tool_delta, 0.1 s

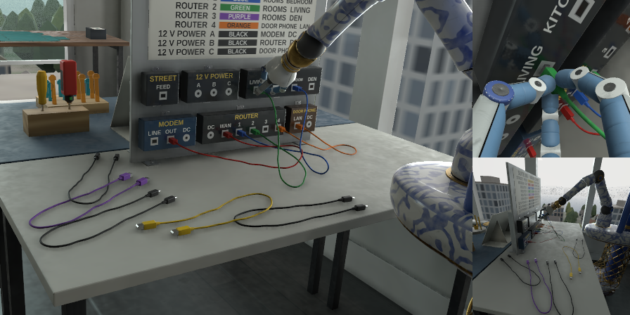R 98 305 1553, -41 61 67, 34 79 -52, 4, tips 0 -4 144, 12 6 145, -12 6 145. Base. Camera 1315, 2 32 95, 100 -7 0

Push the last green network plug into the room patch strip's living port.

R500495508500500500510t500507495i468489476m533490475
